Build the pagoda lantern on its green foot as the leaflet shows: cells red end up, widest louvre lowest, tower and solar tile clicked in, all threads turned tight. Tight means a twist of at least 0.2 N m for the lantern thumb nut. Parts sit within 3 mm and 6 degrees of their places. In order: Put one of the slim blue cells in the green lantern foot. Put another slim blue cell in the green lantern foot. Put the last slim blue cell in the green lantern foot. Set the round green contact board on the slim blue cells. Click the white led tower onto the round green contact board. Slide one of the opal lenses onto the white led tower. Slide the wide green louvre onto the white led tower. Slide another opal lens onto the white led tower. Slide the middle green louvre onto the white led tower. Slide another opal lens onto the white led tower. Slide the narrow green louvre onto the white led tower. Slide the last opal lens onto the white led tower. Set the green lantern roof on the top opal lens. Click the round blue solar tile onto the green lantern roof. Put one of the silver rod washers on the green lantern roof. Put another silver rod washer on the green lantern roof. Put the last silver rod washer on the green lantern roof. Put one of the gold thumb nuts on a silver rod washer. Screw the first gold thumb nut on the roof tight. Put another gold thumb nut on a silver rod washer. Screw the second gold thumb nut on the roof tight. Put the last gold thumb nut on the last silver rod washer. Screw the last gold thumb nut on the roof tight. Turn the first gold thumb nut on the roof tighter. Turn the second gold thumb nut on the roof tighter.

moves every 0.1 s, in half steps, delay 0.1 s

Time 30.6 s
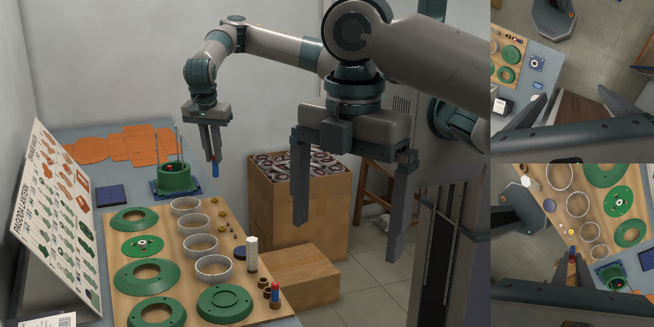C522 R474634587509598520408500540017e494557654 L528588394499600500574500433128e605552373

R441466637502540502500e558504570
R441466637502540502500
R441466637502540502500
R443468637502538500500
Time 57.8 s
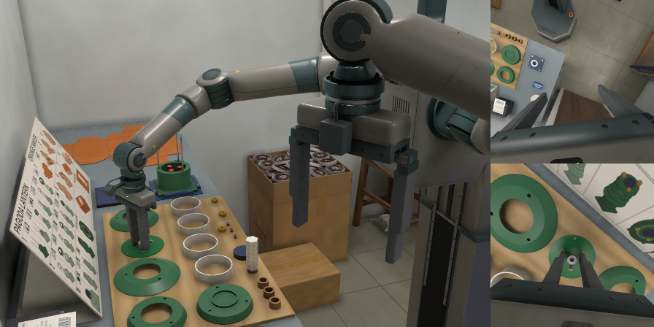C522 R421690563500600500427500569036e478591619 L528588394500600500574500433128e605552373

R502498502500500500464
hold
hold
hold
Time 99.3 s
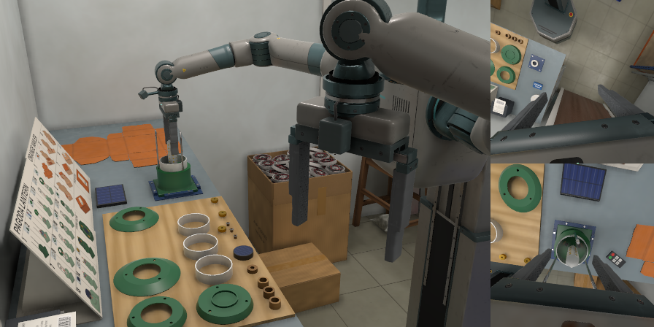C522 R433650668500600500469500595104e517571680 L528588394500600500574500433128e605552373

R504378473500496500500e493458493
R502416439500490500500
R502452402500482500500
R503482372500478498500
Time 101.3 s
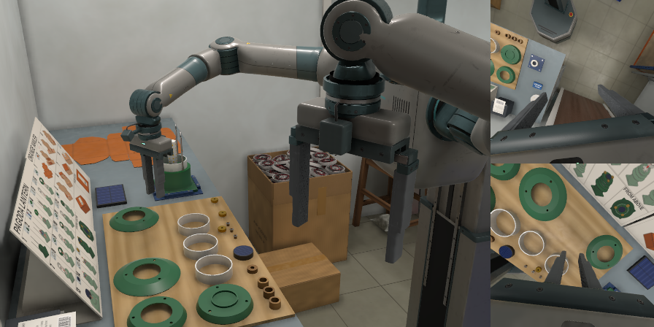C522 R432661573501600500421500561032e482574636 L528588394500600500574500433128e605552373

R502562364498474502500
R504562364498474502500
R504562362498474500500e470542369
R502560366498474500500
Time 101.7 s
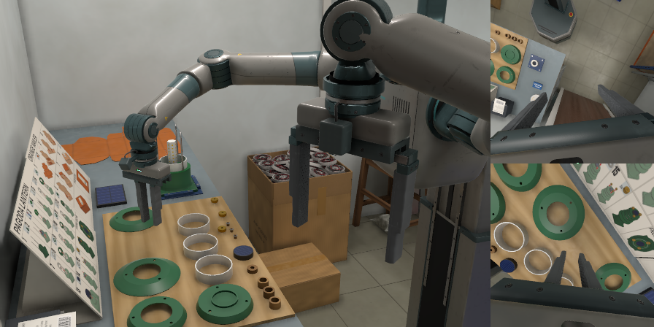C522 R432671551500600500412500548032e476580617 L528588394500600500574500433128e605552373

R502558374498476502500
R501548396498480502500
R503534422498484502500
R503518455
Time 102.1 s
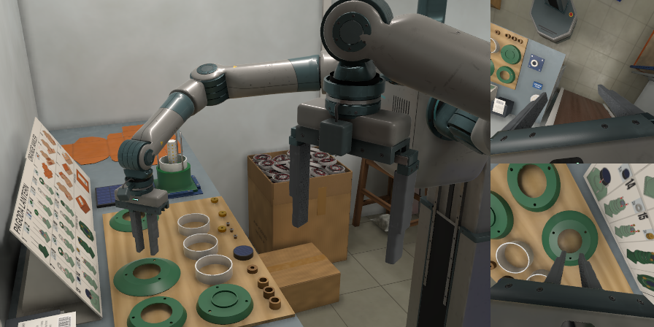C522 R432680531501600500407500537032e474586600 L528588393500600500574500433128e605552373

hold
R501502496
hold
R500498502500500500500
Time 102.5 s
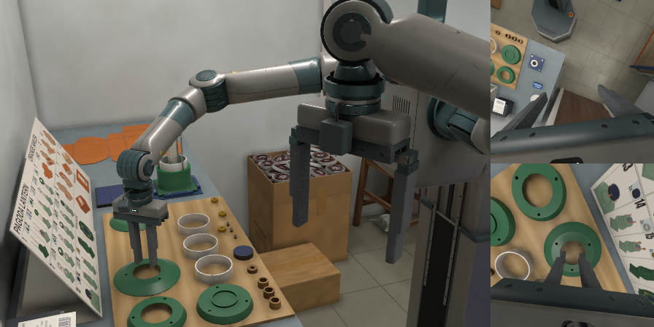C522 R432682527500600500406500534032e474587597 L528588394499600500574500433128e605552373

hold
hold
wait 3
R501498506
hold
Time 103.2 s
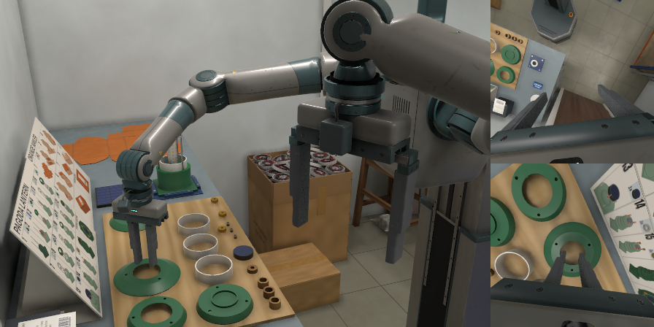C522 R432682527500600500406500534032e474587597 L528588394500600500574500433128e605552373

hold
hold
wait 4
R502508502
R502516502
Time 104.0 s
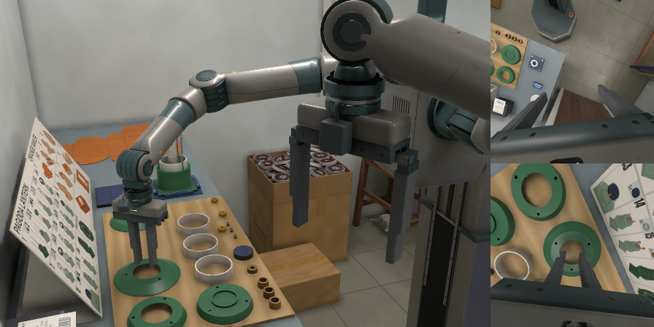C522 R432682528500600500406500534032e474587597 L528588394500600500574500433128e605552373

R502528502
R500532502
R502532502
R502528502
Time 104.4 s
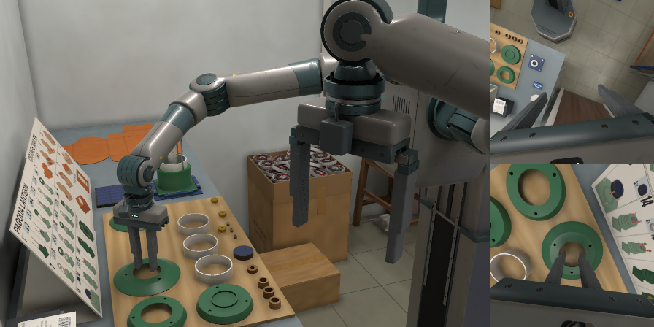C522 R432687527500600500406500534032e475590596 L528588394500600500574500433128e605552373

R502518502
R502508502500500500522
R502504502
hold
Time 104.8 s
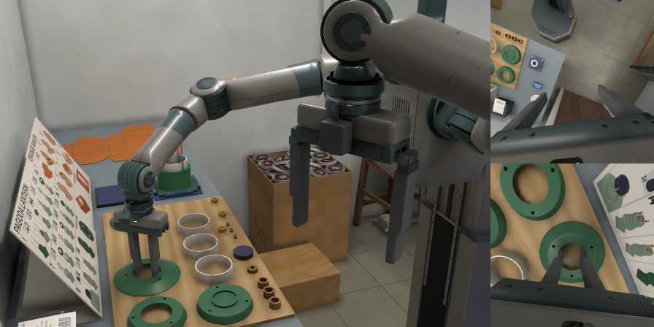C522 R432689527500600500406500534049e475592595 L528588394500600500574500433128e605552373

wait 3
R502484502
R501466504
R500448510
R502436524
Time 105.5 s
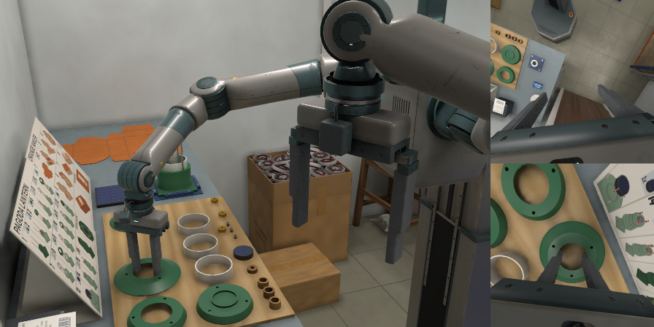C522 R432688527500600500406500534049e475591596 L528588394500600500574500433128e605552373

R503432556
R503430591
R501428617
R501430632e517450619
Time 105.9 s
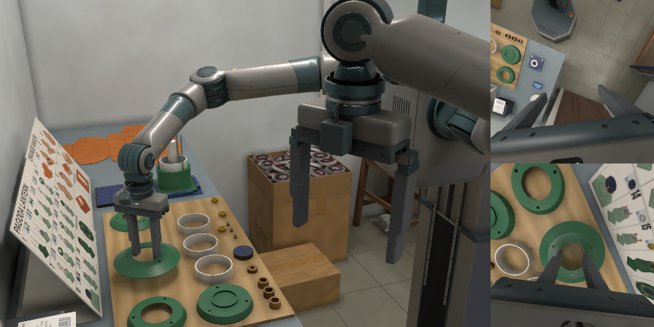C522 R432677536500600500406500534049e475583609 L528588393499600500574500433128e605552373

R502428635
R502428637500500500500
R502428637
R502428637
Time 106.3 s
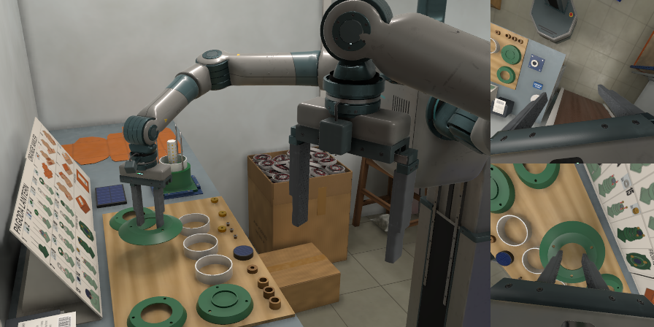C522 R432667555500600500406500534049e478577624 L528588394500600500574500433128e605552373

R502430637
R502430637
R502430637e549466591
R502430637
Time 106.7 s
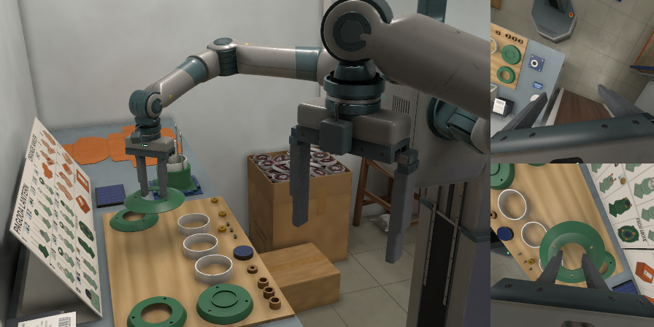C522 R432655579499600500406500534049e488570646 L528588394500600500574500433128e605552373

R502428637
R502428637
R502428637
R502430637500498500500
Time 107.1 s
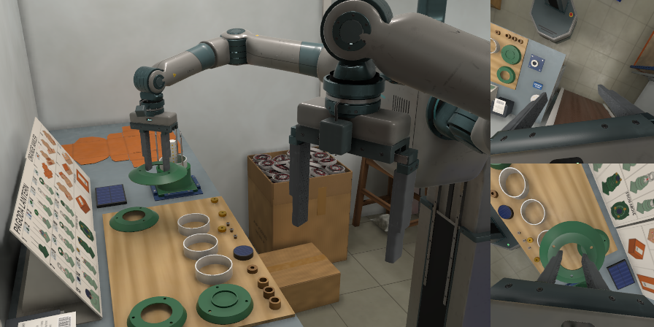C522 R432645598500600500406500534048e495566657 L528588394500600500574500433128e605552373

R502434637
R503438639
R503448643e546490547
R504460645502500500500e546492543
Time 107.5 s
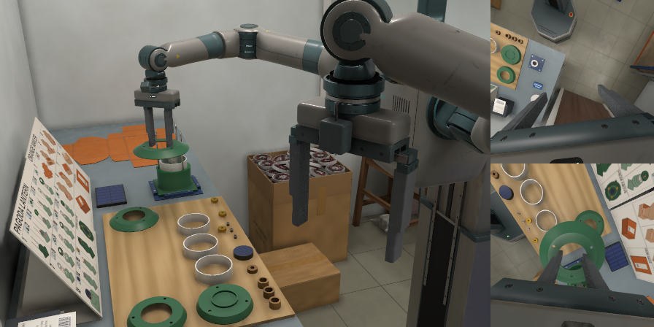C522 R432635620500600499406500533048e504565668 L528588394500600500574500433128e605552373

R502476650e541498538
R503488652
R503496652
R504498645
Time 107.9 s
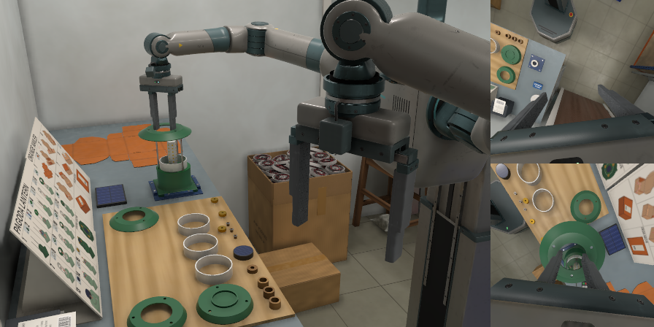C522 R432630647500600499405500533048e514565677 L528588394500600500574500433128e605552373

R504504623
R503512595
R503528558
R503538530
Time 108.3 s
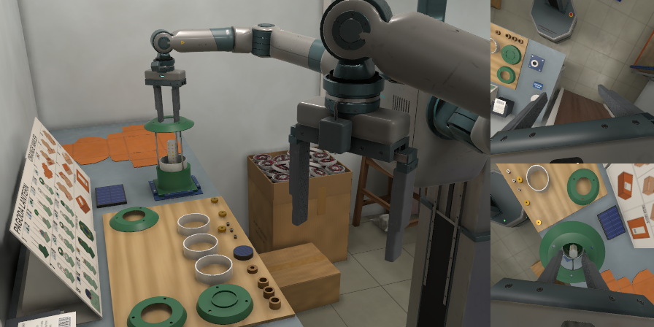C522 R433631666500600499406500533048e517567680 L528588394499600500574500433128e605552373

R502532512
hold
hold
hold
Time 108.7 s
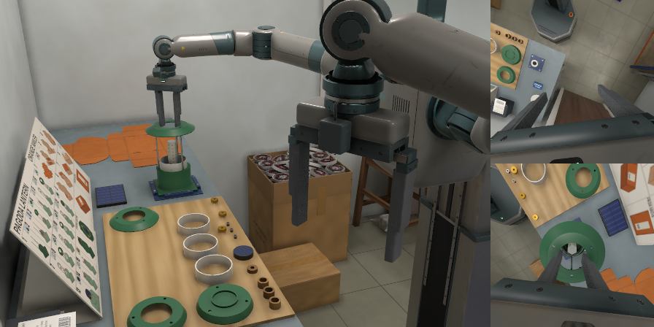C522 R433636669500600500405500533048e518568680 L528588394500600500574500433128e605552373

hold
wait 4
R504502497
R504508497
R504514497500498500500
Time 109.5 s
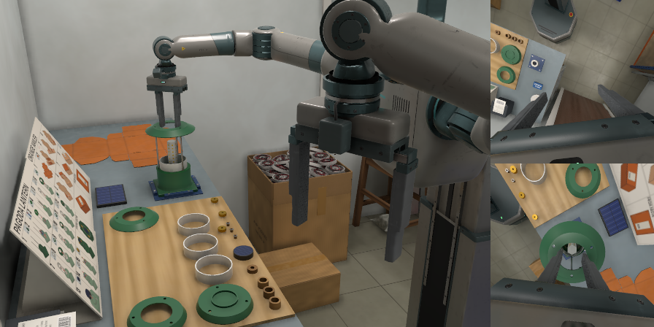C522 R433637669500600500406500533048e518568680 L528588394500600500574500433128e605552373

R504514499
R504512499
R504510499
hold
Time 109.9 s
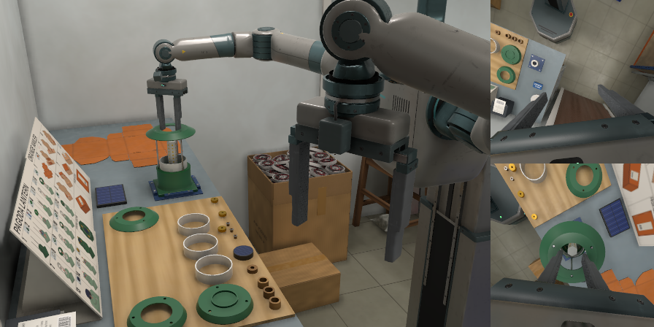C522 R433640669500600500405500532048e518569680 L528588394500600500574500433128e605552373

hold
hold
R502498500500500500500
hold
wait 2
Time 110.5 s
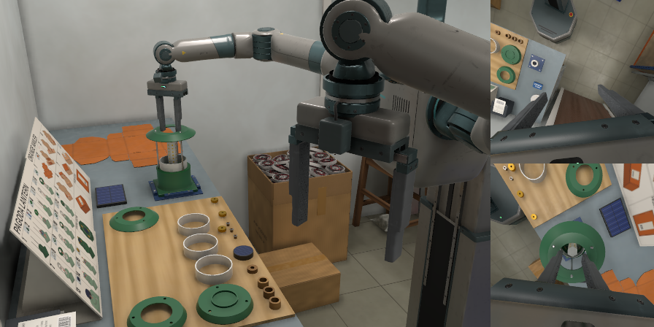C522 R433640669500600500405500532048e518569680 L528588394500600500574500433128e605552373

R502512500
R502532500
R504556499500498500500
R502574500e493516493
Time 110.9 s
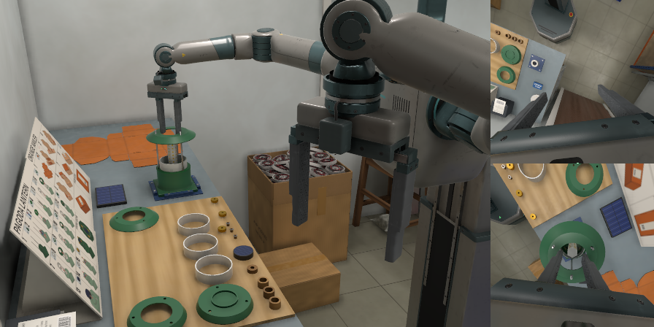C522 R433643669500600500405500532048e518570680 L528588394500600500574500433128e605552373

R504584499e489518492
R504588499500498500500
R504584499500496500500
R504576499
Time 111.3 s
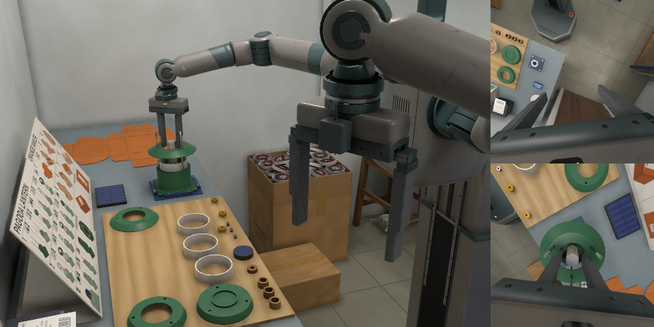C522 R433657669500600500405500532048e516573679 L528588394500600500574500433128e605552373

R504560499
R504542499
R504522499
hold
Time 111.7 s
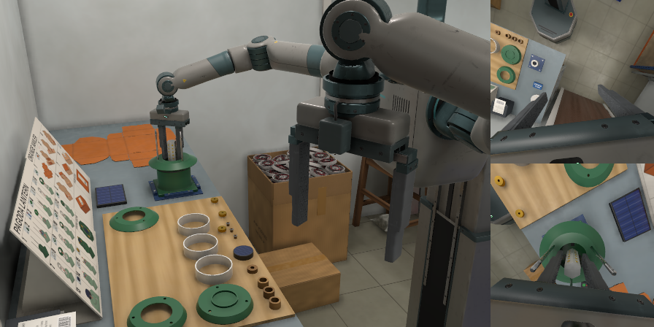C522 R433667669500600500405500532049e515576678 L528588394500600500574500433128e605552373

R504502499
hold
hold
R504500499
R504498499
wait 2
R504498499500496500491
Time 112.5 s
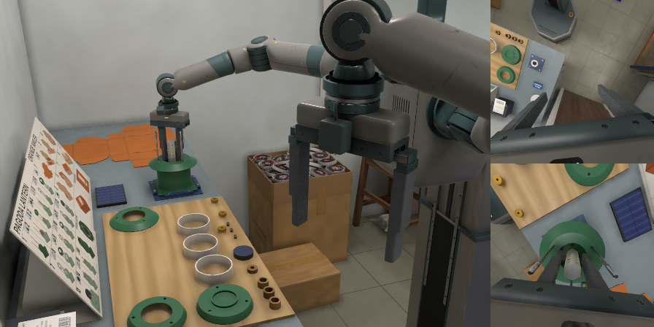C522 R433667669500600500405500532049e515577678 L528588394500600500574500433128e605552373

hold
hold
hold
hold
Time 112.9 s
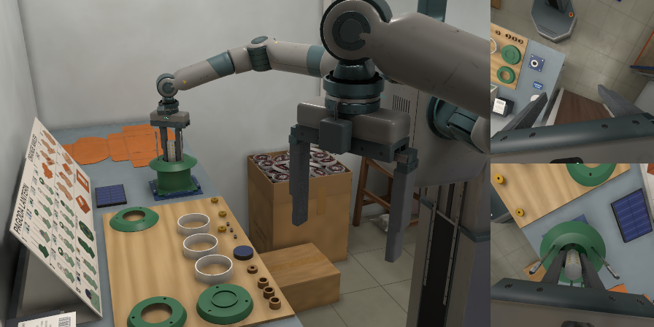C522 R433667669500600500405500530040e515577678 L528588394500600500574500433128e605552373

hold
hold
hold
R502496498
R501496496
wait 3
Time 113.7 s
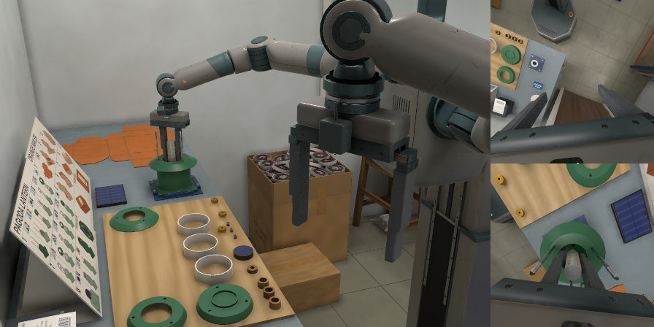C522 R433667668500600500405500530040e515577678 L528588394500600500574500433128e605552373

R504480499
R504458499
R502420500
R502388500
R502366500
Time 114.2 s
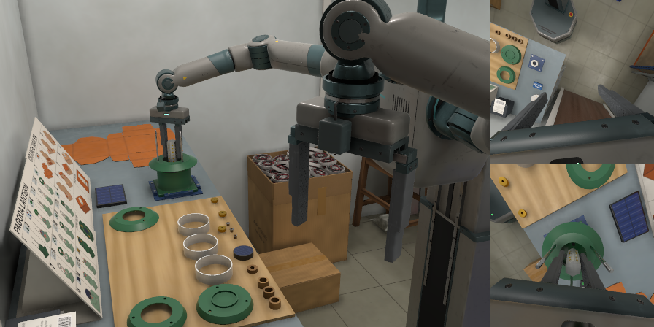C522 R433660668500600500405500530040e516574679 L528588394500600500574500433128e605552373

R504358497e504456501
R506366487
R511384470
R522420438
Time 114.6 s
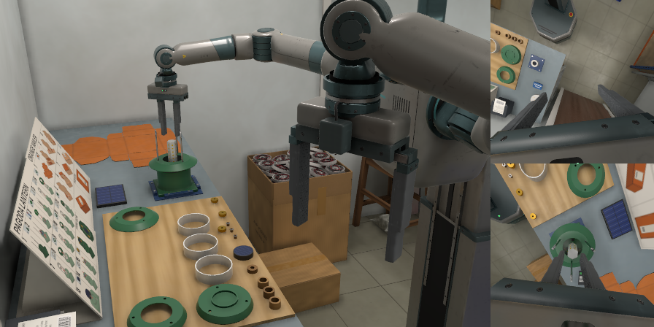C522 R433641668499600500405500530040e518569680 L528588394500600500574500433128e605552373

R533456405
R541486380
R545502367
R546518363e482498487
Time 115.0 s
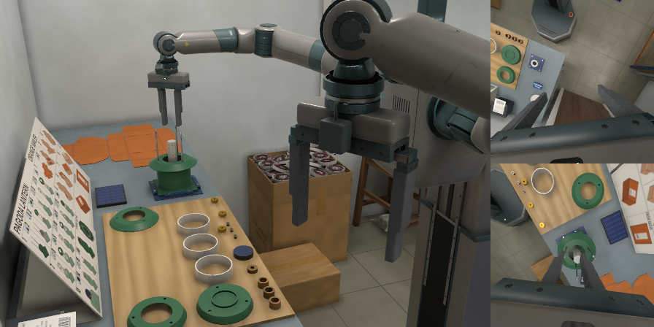C522 R438631653499600500405499530040e518566680 L528588394500600500574500433128e605552373

R545534365e477496482
R544556371
R541576380498500498540
R538588388498500498540
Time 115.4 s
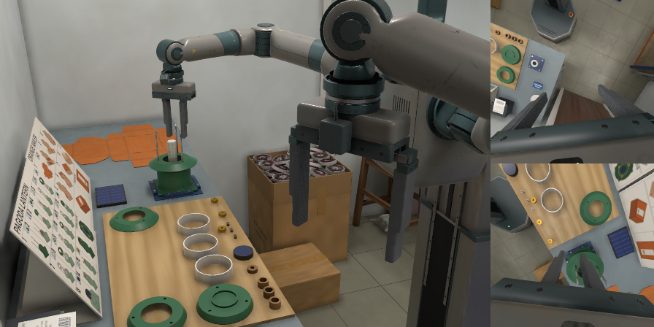C522 R444637631500600501405499530040e515567677 L528588394500600500574500433128e605552373

R535598395498500500540
R534600397498500500530
R534602399
R536602399
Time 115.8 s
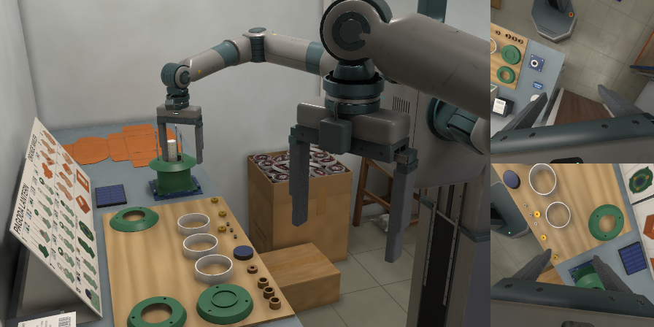C522 R449651616500600501405500530110e510569674 L528588394500600500574500433128e605552373

R536602399e447530448
R534600399
R533594403
R528580421
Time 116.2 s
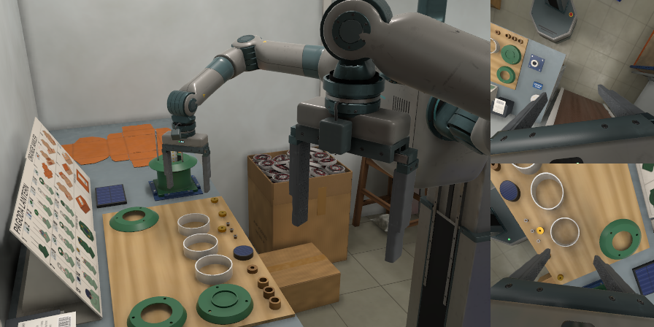C522 R454667600500600501405500530110e502574666 L528588394500600500574500433128e605552373

R523560442
R515534465
hold
R503504495
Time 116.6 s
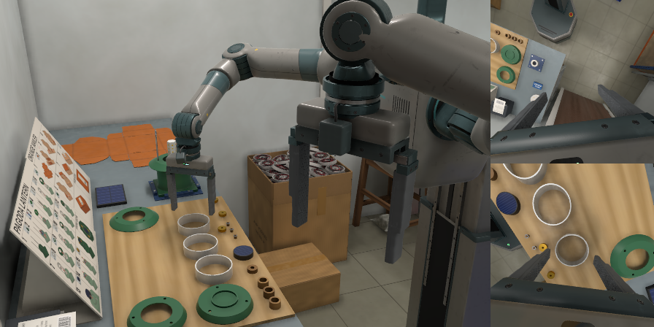C522 R457679589500600501405500530110e495580658 L528588394500600500574500433128e605552373

hold
hold
hold
hold
hold
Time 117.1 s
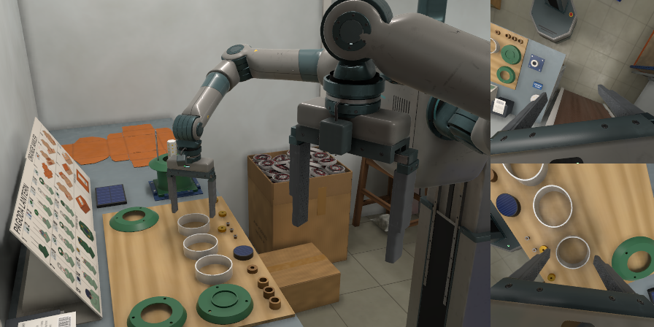C522 R457679588500600500405500530110e495580658 L528588394500600500574500433128e605552373

R501498504
hold
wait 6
R502510500
R500520500
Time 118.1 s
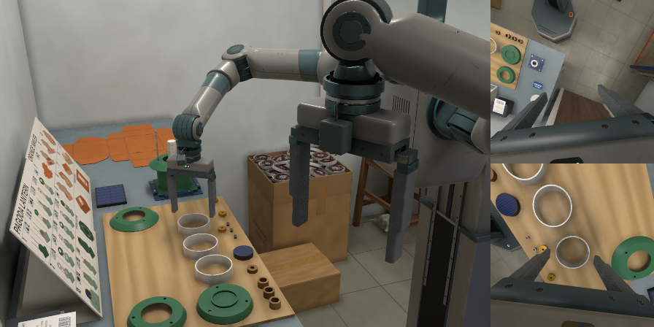C522 R457679588500600500405500530110e495580658 L528588394500600500574500433128e605552373

R500532500
R500536502
R502536502
R502532502
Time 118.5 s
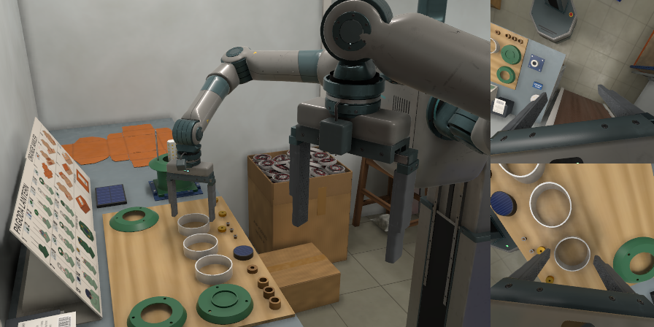C522 R457683588500600500405500530110e495582657 L528588394500600500574500433128e605552373

hold
R502512502
hold
hold
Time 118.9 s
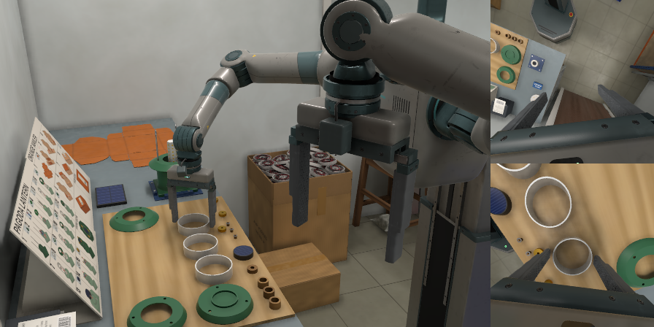C522 R457687588500600500405500530110e494584656 L528588394500600500574500433128e605552373

hold
R502498500500500500460
R502498500500500500460
R502498500500500500460
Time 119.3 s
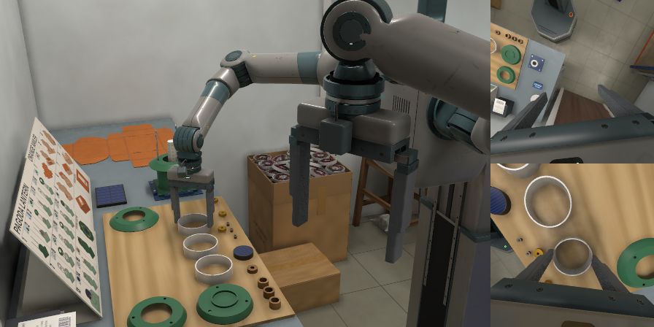C522 R457688588500600500405500530094e494584656 L528588394500600500574500433128e605552373

R502498502500500500490
R500498502500500500490
R500498502500500500490
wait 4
R502482502
R502464502
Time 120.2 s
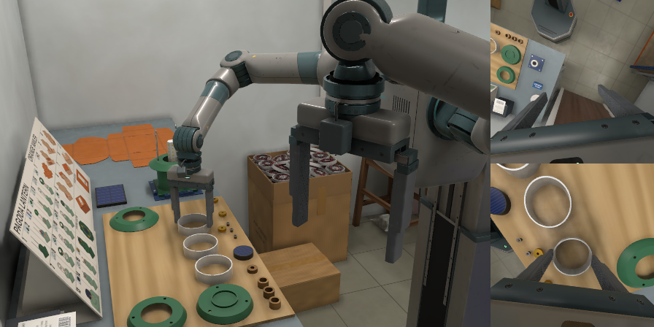C522 R457688588500600500405500530094e494584656 L528588394500600500574500433128e605552373

R501446506e503470508
R498436514
R490422538
R482412564500498500500
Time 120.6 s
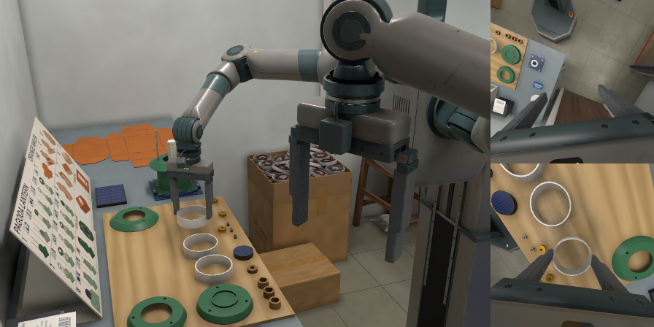C522 R456678590500600500405500530094e496579659 L528588394500600500574500433128e605551373

R475402585
R473400596500496500500
R472398600
R470398600500496500500
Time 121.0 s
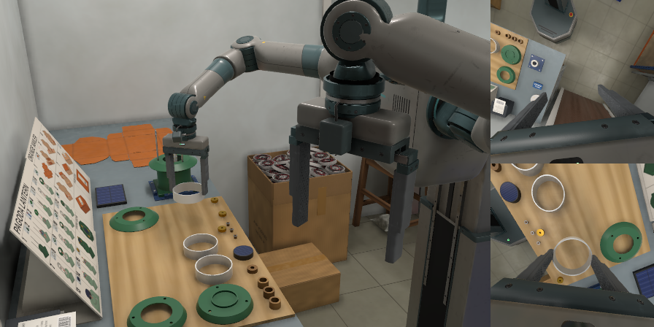C522 R452663604499600500404500528094e504573669 L528588394500600500574500433128e605551373

R470398600500496498500
R472396600
R472396602502496500500
R472396602e532472525
